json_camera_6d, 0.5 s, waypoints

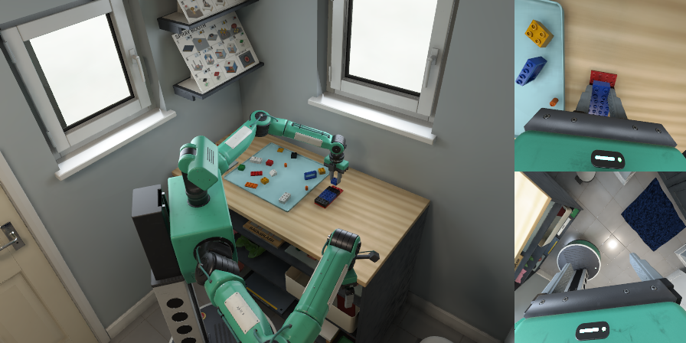R 265 367 1283, 8 78 62, 20 60 -78, 110. L 384 38 2002, 7 78 62, 74 37 -56, 30. Base. Camera 1374, -8 -78 -62
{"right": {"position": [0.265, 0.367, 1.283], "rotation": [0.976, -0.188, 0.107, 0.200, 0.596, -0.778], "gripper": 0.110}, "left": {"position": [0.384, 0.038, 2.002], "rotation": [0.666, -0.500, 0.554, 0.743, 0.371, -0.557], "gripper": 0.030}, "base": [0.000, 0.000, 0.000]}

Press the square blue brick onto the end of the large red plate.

{"right": {"position": [0.264, 0.366, 1.283], "rotation": [0.976, -0.188, 0.107, 0.200, 0.597, -0.777], "gripper": 0.110}, "left": {"position": [0.393, 0.050, 2.009], "rotation": [0.666, -0.504, 0.551, 0.742, 0.369, -0.560], "gripper": 0.017}, "base": [0.000, 0.000, 0.000]}
